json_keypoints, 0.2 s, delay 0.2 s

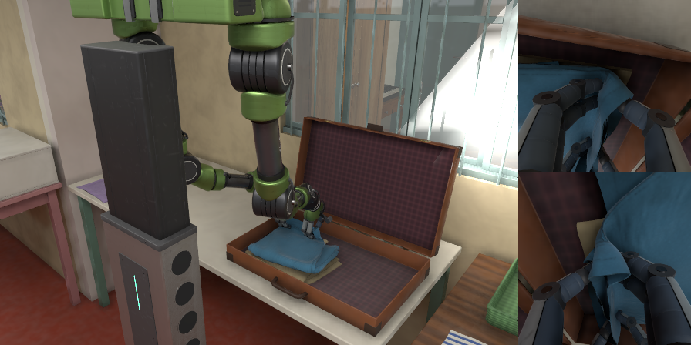R 558 -62 826, 16 11 -98, -99 8 -15, 4, tips 0 -11 143, 12 10 145, -12 10 145. L 560 60 827, 15 -11 -98, 99 7 14, 1, tips 0 8 142, 12 -11 145, -12 -10 145. Base. Camera -662 -854 1699, 69 60 -39, 65 -76 -2
{"right": {"points": [539.1, -74.6, 944.3, 569.5, -62.9, 828.2, 546.1, -60.9, 824.7], "thumb": [0.0, -10.7, 143.2], "index": [11.5, 10.2, 144.9], "middle": [-11.5, 10.3, 144.8]}, "left": {"points": [541.6, 73.0, 945.3, 570.1, 61.2, 828.9, 549.0, 59.6, 825.8], "thumb": [0.0, 7.8, 142.1], "index": [11.5, -11.0, 144.8], "middle": [-11.5, -10.3, 145.0]}, "base": [0.0, 0.0, 0.000]}

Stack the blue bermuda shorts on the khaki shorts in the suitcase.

{"right": {"points": [538.3, -74.7, 943.4, 588.4, -64.7, 830.9, 530.7, -59.7, 821.0], "thumb": [0.0, -27.8, 145.6], "index": [11.5, 31.0, 146.5], "middle": [-11.5, 25.3, 146.6]}, "left": {"points": [540.2, 73.2, 944.7, 589.0, 62.8, 831.9, 533.5, 58.2, 822.5], "thumb": [0.0, 26.5, 146.2], "index": [11.5, -27.9, 146.9], "middle": [-11.5, -25.0, 146.9]}}
